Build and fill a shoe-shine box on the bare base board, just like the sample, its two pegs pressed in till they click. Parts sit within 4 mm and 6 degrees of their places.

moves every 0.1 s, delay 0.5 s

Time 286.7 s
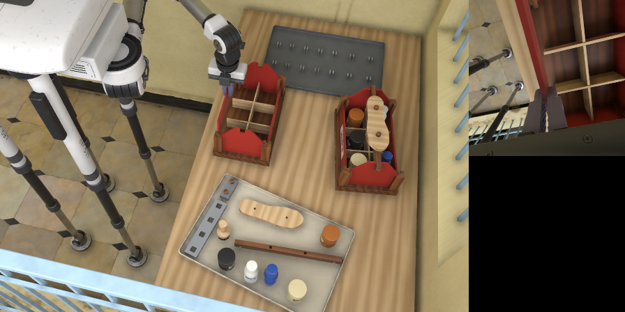C558 R498783483500600500597500477005e433710545

R500506500
hold
hold
hold
R500509500
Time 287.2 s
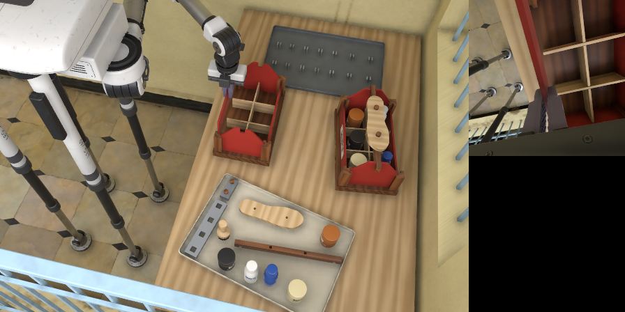C558 R498785483501600501597500477005e434710545

R500518500
R500526500
R500528500
R500528500
R500525500
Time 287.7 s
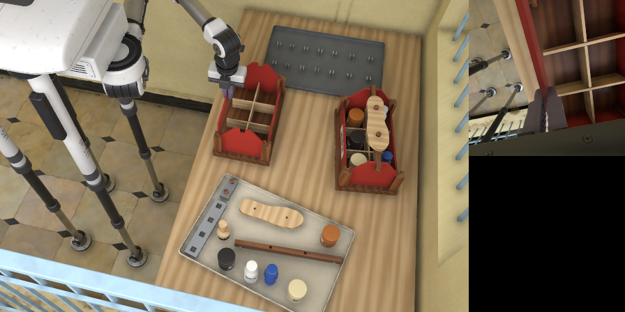C558 R498786483501600501597499477005e434710545

R500521500
R500515500
R500508500
hold
hold
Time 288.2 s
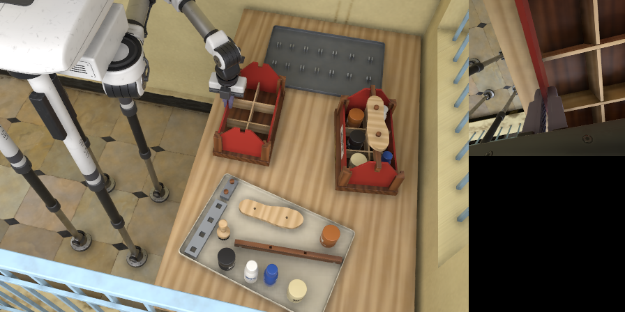C558 R498801483501600501597500477005e438717546

R500500500500500500510
hold
hold
hold
hold
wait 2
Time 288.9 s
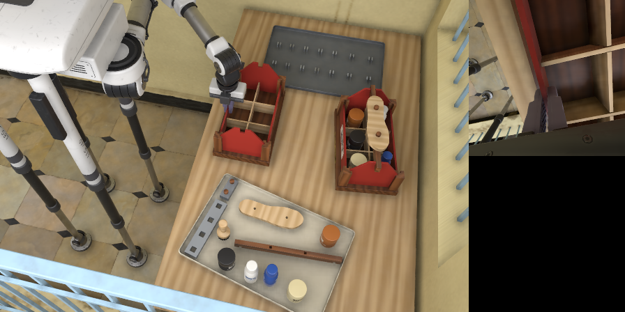C558 R498805483501600501597500477005e439719546

hold
R500484500500500500527
R501468497
R505459483500501500500
R509459466500503500500
R513459452500505500500
R514460446500506501500
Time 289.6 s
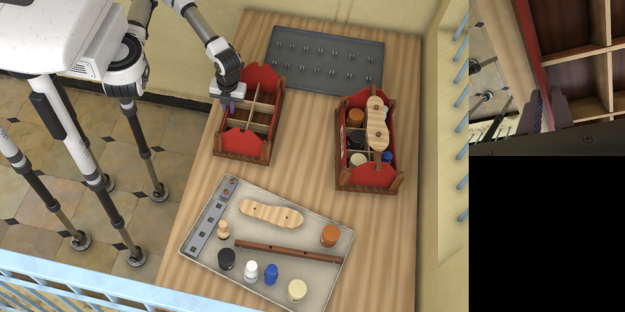C558 R498805483501600501597500477015e439718546

R515464442500506501500e560484474
R516471439499506500500e565502472
R517484435499506500500e569508465
R517496433500506500500e568503456
R517503432500507500500e563498447
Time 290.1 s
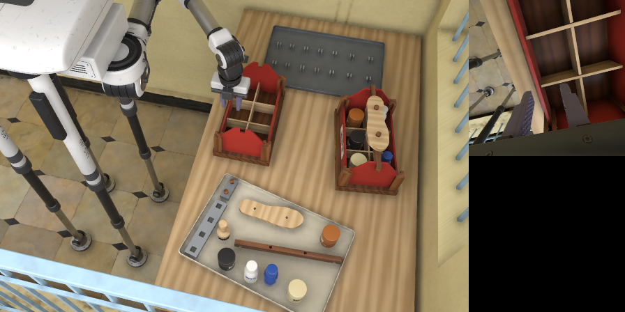C558 R502784468501600501596499473042e453707540

R516506432500507500500e556499443
R516508432499506500500e550503439
R516509432499506500500e543504438
R515509431499507499500e537506436
R514509431499507499500e531508435
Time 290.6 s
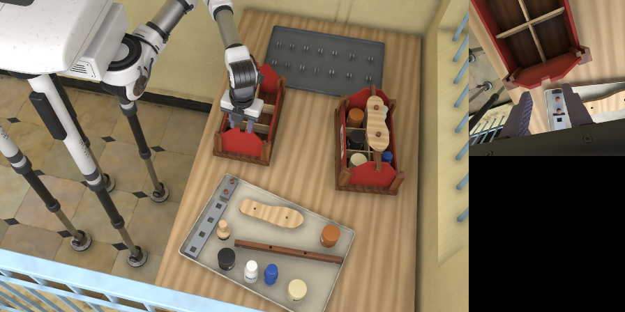C558 R510774436501600501593500463042e487706519

R514509431499507499500e526512434
R515509432500506500500
R514509431500506500500
R513509431499507499500
R513509431499507499500
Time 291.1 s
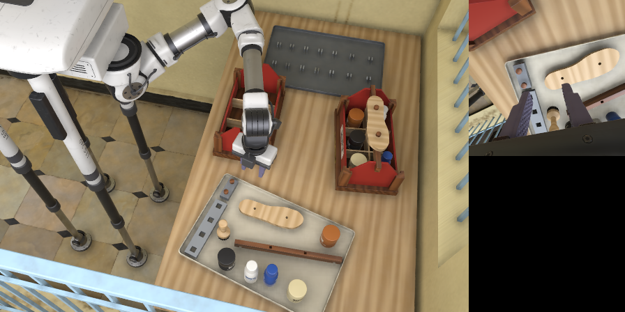C558 R517778404500600501588500453042e505708493

R513509433499506499500
R512509440499506499500
R510507451499505499500
R507504471
hold
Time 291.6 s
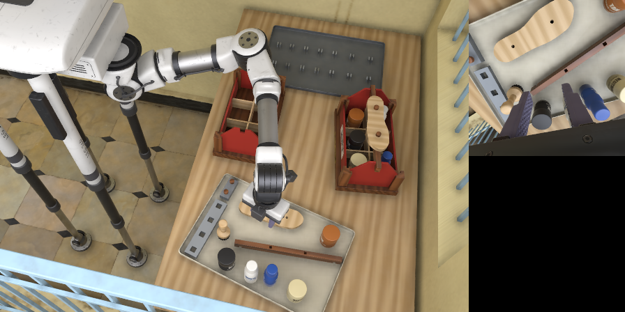C558 R523782365500600501581500442042e515715451

hold
hold
hold
hold
R501514500
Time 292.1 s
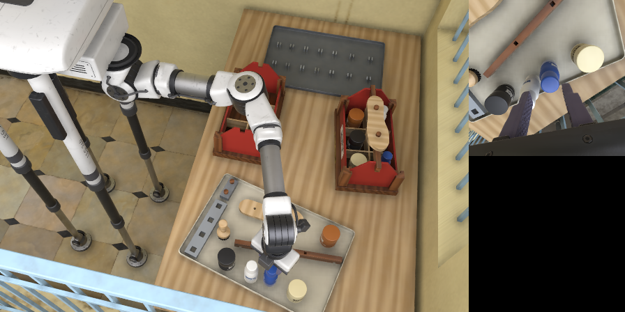C558 R527785341500600500577500436042e512720431

R501527500
R501532500
R501526500
R501515500
hold
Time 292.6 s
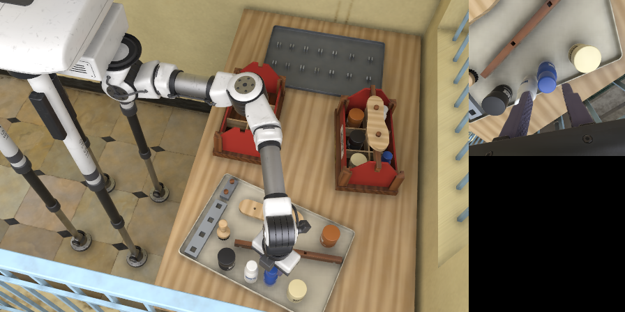C558 R528786341501600500577499436042e512721431

hold
hold
R500500500501500500460
R500500500501500500460
R499500500500500500460
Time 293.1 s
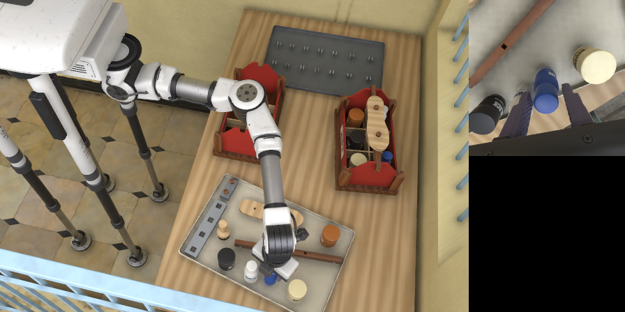C558 R528797341501600500577499436042e512726430

R500500501500500500466
hold
R500500500
hold
hold
hold
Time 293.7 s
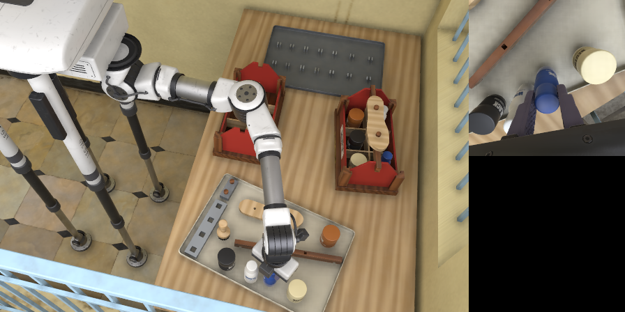C558 R528797341501600500577499436029e512726430

hold
R500493500
R500482500
R500462500
R500445501
R499436508
R499439520500501500500
R498457541e504477542
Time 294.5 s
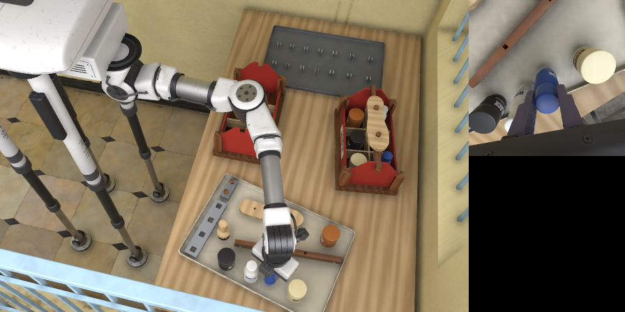C558 R528794341501600501577500436029e512725430

R497476560
R495488570
R494489572500501501500
R494490572
R495490572501501501500
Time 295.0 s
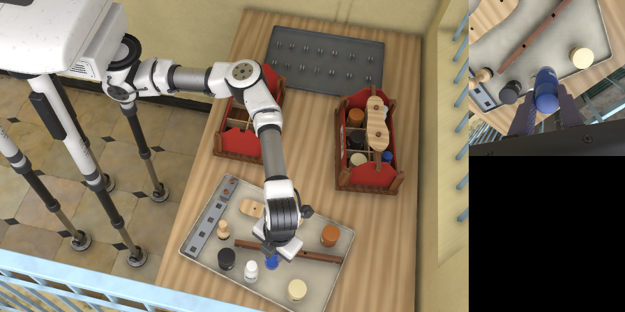C558 R527767349502600500576499435029e511710439

R496491572501501501500e483496567
R495490572e478499567
R495490572500501501500e473501566
R495490572e467500563
R495490572501501500500e463503560
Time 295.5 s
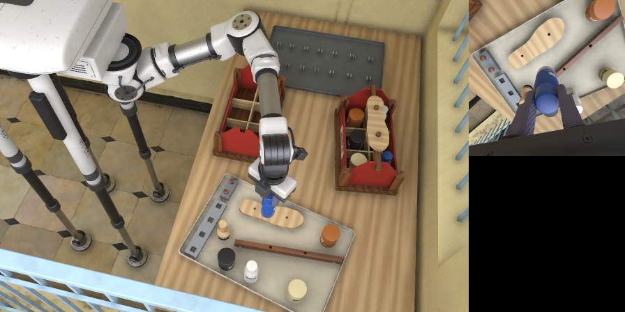C558 R525762382501600500576499435029e511705468

R495491572501501500500
R496494572500501501500
R496501570500501501500
R497523558
R498544542e474531530
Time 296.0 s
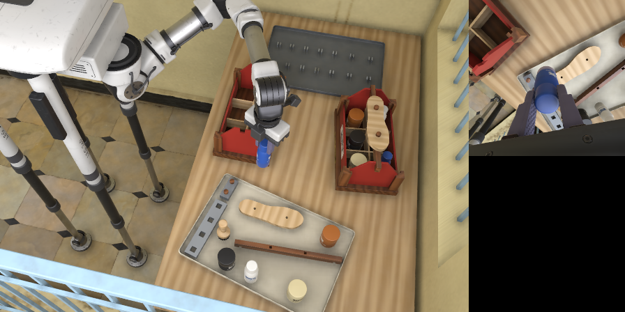C558 R523757418501600500575499433029e499704502

R499554523
R500549509
R500530501
hold
hold
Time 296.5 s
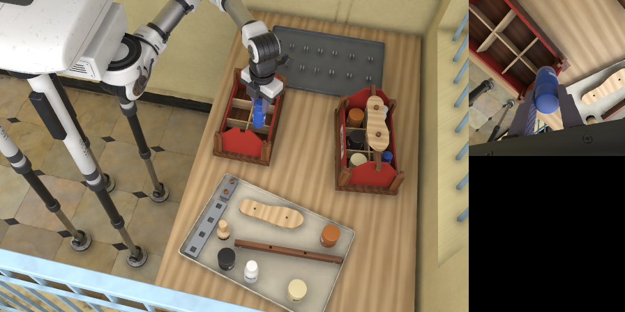C558 R521760451500600500573500432029e478709528

R500499500
R500502500
R500512500
R500523500
R500530500
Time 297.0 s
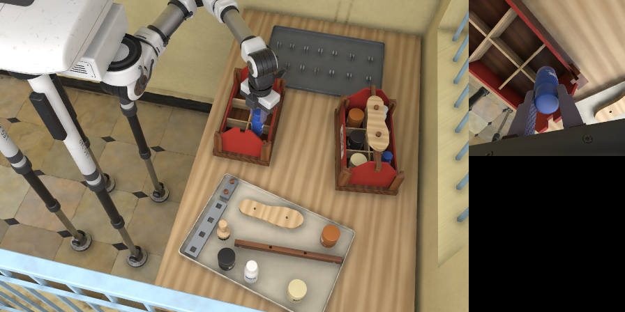C558 R521776455500600501573500432029e475720533

R500530500499500499500
R500525500
R500518500
R501510500
hold
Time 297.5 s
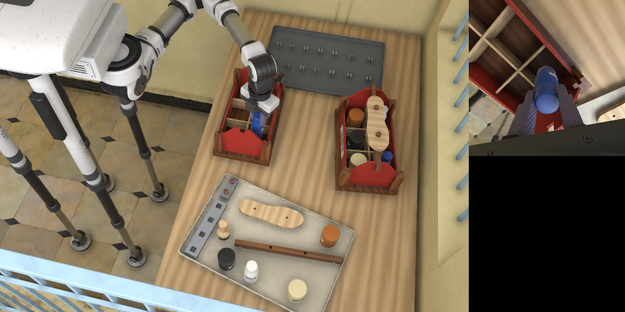C558 R521784455500600501573500432029e476723533

hold
R500499500
R500499500500500500511
hold
R500500500
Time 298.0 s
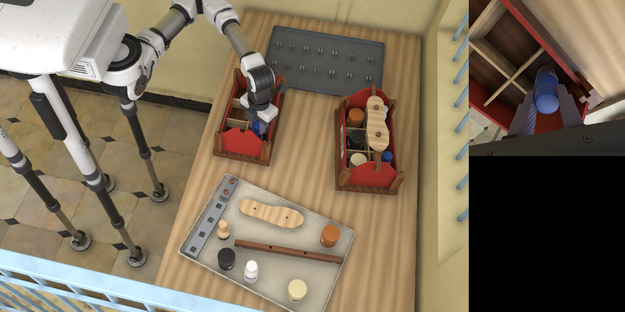C558 R522793455501600500573499432029e476727534

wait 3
R500484500500500500519
R500467497e500486498
R502457484500499500500e511482490
R506459468500497500500
R510472452500495500500
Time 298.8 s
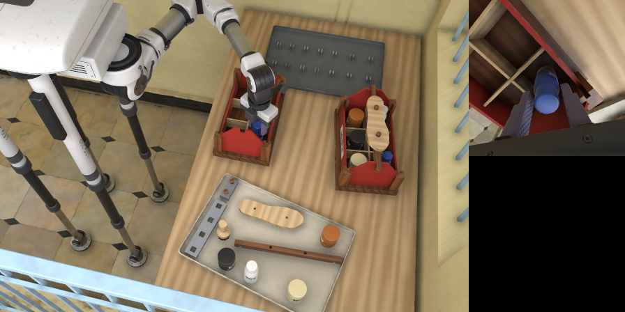C558 R522793455501600500573499432040e476727534

R512488441500494500500
R513502435500494501500
R513509434500494501500
R513512435500493500500
R513512435500493499500e535505443
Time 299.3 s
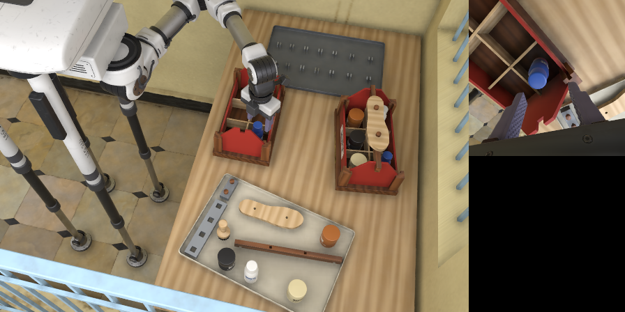C558 R523778449501600500575499434059e480720530

R513512435500493499500e531508440
R513513434499494500500
R513514435499494500500
R514513435499493500500
R514513435500493499500
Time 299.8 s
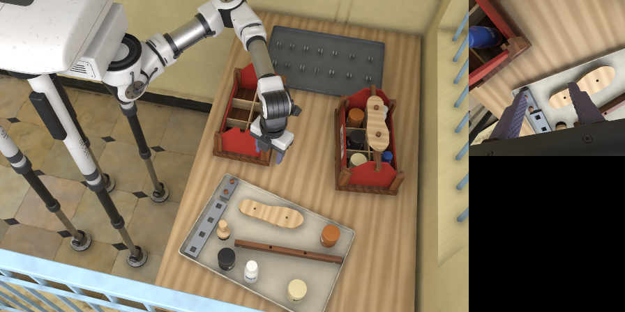C558 R529778414501600501582500443059e506717498

R514514435500493499500
R513515435500494499500
R513515436500494500500
R514516436500494499500
R514517438499493499500
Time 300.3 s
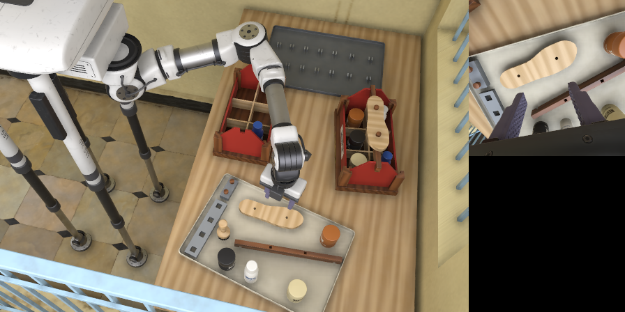C558 R536784380500600500589500454059e516721465

R513516444499494499500
R511513455500495499500
R507509474
hold
hold
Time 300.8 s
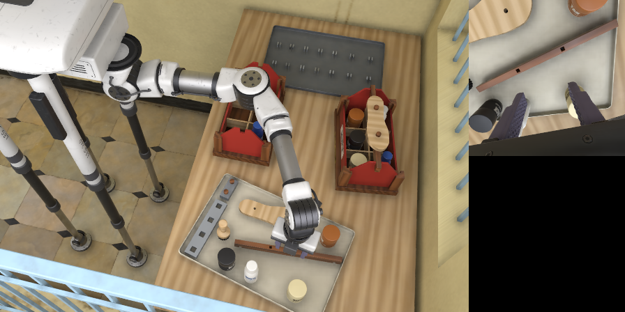C558 R542791347500600501593500464059e512728429

R501500501
R500503500
R500518500
R501532500499500500500
R501527500
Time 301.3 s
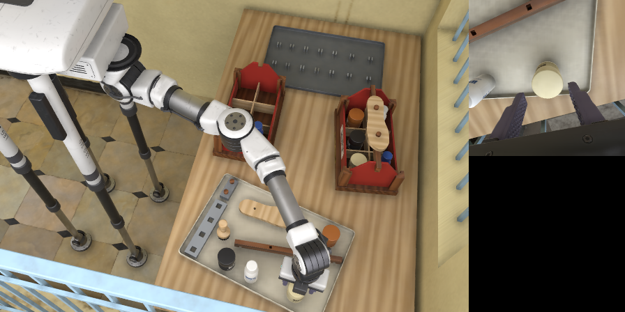C558 R545795332501600501595500469059e505732413

hold
hold
hold
R500501500500500500460
R500501500500500500460
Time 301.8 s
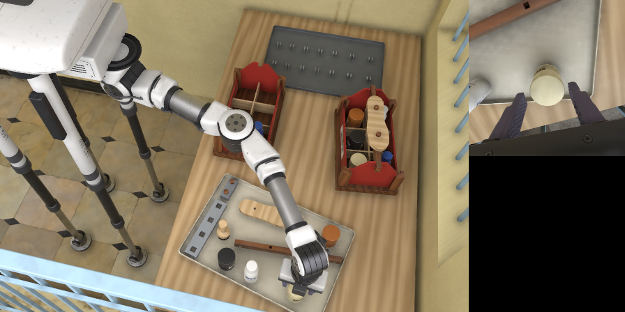C558 R545803331501600500595499469059e505737413

R500500500500500500460
R500500500500500500460
R500500500500500500490
R500500500500500500490
R500500500500500500490
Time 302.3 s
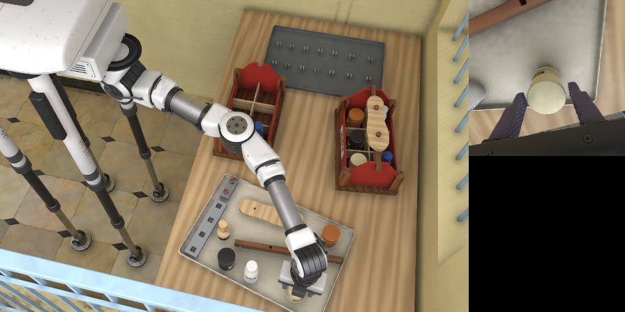C558 R545804332501600500595499469059e505737413

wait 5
R500492500
R499483502500501500500
R495470514500507500500
R490462530500515500500
R485464548500524500500
R480471558501530501500
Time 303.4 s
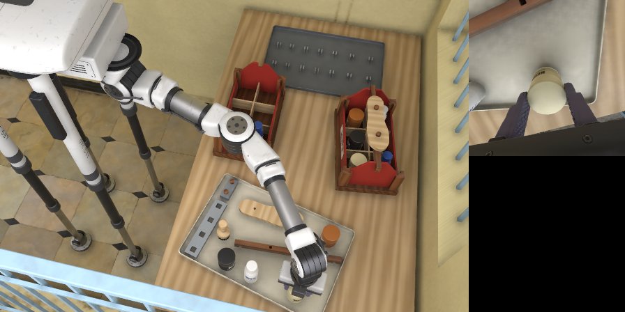C558 R545804332501600500595499469048e505737413

R478476564501532501500e515484572
R477476564501533501500e508486571
R478477565501533501500e503489568
R478477564501533501500e497488566
R478477564501532501500
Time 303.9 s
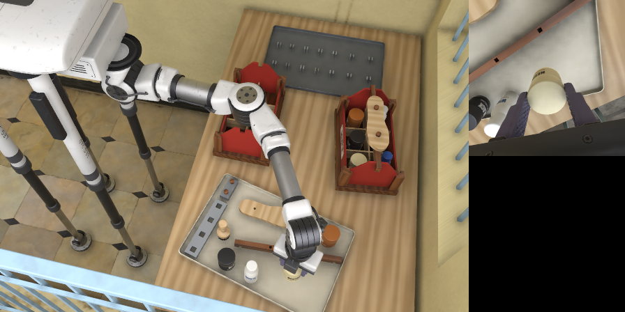C558 R540788349502600500581498442048e514725436

R478477564501533501500
R478477564500533501500
R478476564500533501500
R478476564501533501500
R478477564501533501500e472505558
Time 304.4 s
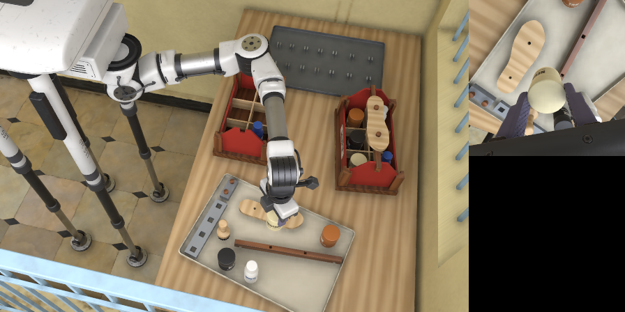C558 R529777381502600500537499407048e515719471

R479478564501533501500e468507556
R479479564501533501500e458495557
R478484565501533501500e449490556
R477492566500534500500e441495555
R477500567500534501500e434500553
